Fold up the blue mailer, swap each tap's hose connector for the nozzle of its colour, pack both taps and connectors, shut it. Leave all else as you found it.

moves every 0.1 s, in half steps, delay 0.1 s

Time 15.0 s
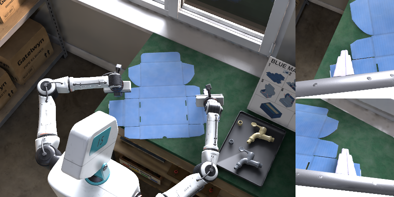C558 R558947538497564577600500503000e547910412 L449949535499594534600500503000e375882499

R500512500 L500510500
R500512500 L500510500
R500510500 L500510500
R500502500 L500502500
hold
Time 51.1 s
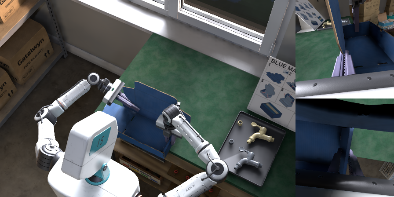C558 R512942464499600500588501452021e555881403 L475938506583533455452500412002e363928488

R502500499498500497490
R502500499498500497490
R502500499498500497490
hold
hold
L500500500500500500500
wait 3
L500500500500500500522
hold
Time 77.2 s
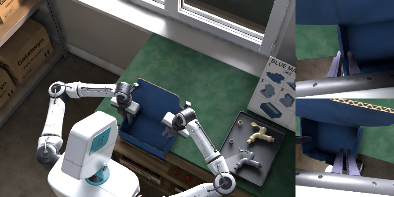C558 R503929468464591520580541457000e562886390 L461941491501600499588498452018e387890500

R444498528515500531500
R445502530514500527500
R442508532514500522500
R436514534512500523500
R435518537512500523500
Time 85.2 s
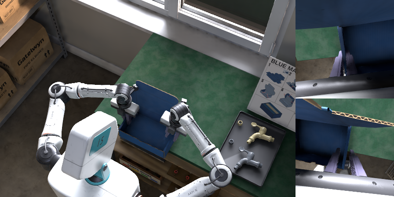C558 R513932464492600504587509452030e557879398 L460944492500600500588500453009e387891500

R500566500493500487500
R497562500495500489500
R500538500
R500512500e500496500
hold
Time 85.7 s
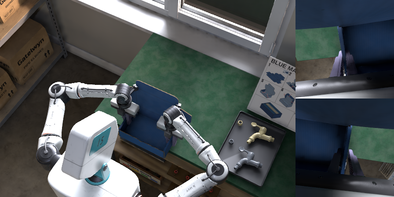C558 R513945464500600499588500452022e556882402 L460944492500600500588500452009e387891500

R500500500500500500489
hold
hold
R500500500500500500489
hold
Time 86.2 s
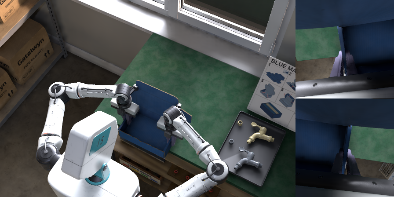C558 R513944464500600500588500452009e556882402 L460944492500600499588500452009e386891500

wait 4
R499500498
hold
hold
hold
R507496513 L508496514
R515494528 L515494528
R523496542 L523496542
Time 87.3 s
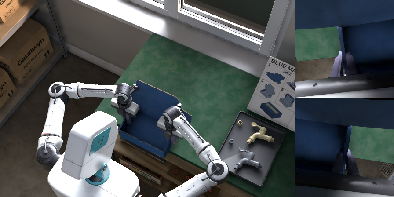C558 R514944465499600499588500452009e555882404 L461944494500600499588500452009e388890500

R527498552 L530498552
R534500561502502499500 L537500565502502499500
R539500571 L541500574
R541500574502502499500 L542498576
R540500572502504499500 L543498573502500499500
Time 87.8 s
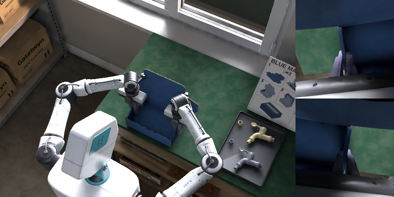C558 R522944480499600499587500451009e550883411 L469943509500600499587500451009e396890500

R536500563 L538498566502502499500
R531500554 L533500555
R525502541 L525502541
R517506530503502498523 L515506528502500499523
R509504516 L508504514
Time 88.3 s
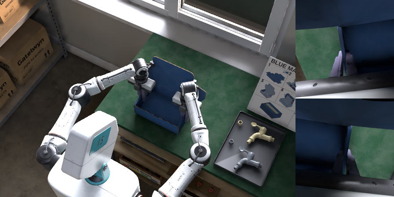C558 R531944496499600499587500450009e538884423 L479944526500600498586500450009e412888495

L504502505
hold
hold
hold
R499498498500500500504 L499498498500500500504
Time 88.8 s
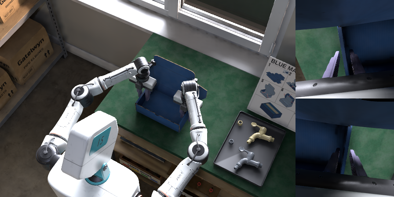C558 R532945497500600500586500450032e538884423 L480944527500600499586500450032e413888495

R495484494e502482499 L495484494
R492466489500500500504 L492466486500500500504e485478503
R488450477 L487450475
R481444467500500500505 L482442468500500500505
R476448456 L474446457
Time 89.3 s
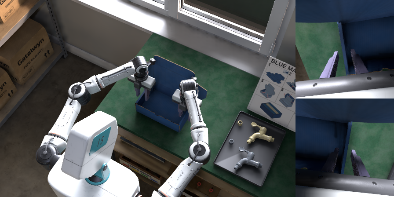C558 R530938495500600500586500449040e540880421 L478938524500600499586500450040e410885496

R467454445498500501505 L467454445500500500505e455474510
R460460430 L461460429e443458507
R457466423 L457466423e444458504
R473480448 L471480449e466474500
R490494483 L490496483
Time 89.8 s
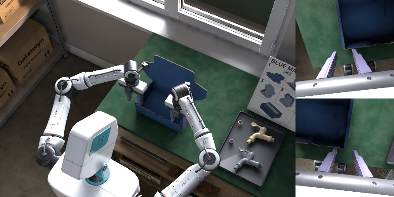C558 R521925478500600500586500449050e549874410 L468925508500600500586500450050e396876498

hold
L500500500
R500500500
hold
hold
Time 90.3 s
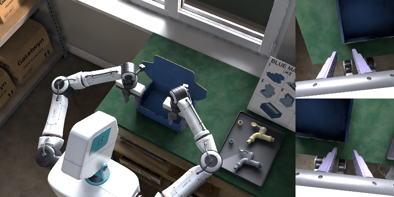C558 R519925476500600499586500449050e549874409 L467924506500600499586500450050e395875498

L503500500
hold
hold
hold
B504500500
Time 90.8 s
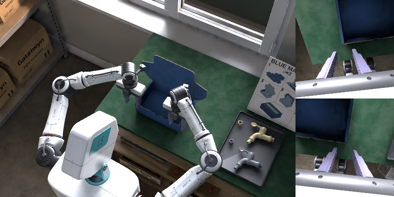C558 R519925476499600499586500449050e549874409 L467924506500600499586500450050e395875498

B517500500
B532500500
B542500500
B543500500
B534500500
